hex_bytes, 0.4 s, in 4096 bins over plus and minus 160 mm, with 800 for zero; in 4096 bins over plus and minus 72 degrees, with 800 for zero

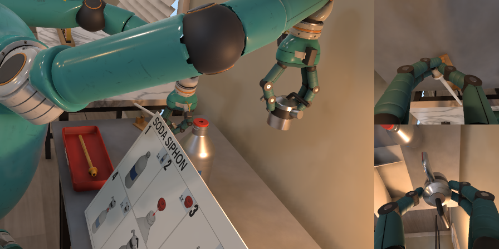R 250 310 745, 0 100 -1, 95 0 30, 42, tips 0 -30 145, 12 28 146, -12 29 146. L 47 575 1070, -6 97 23, -97 -1 -24, 0, tips 0 9 144, 12 1 143, -12 -13 147. Base. Camera 646, 7 46 89, 99 -15 0

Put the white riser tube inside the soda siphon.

800800800800800800C8D8008008008008008008008008007BE7FC5E485B8B87ECFFF800800800800800800800800800800800800
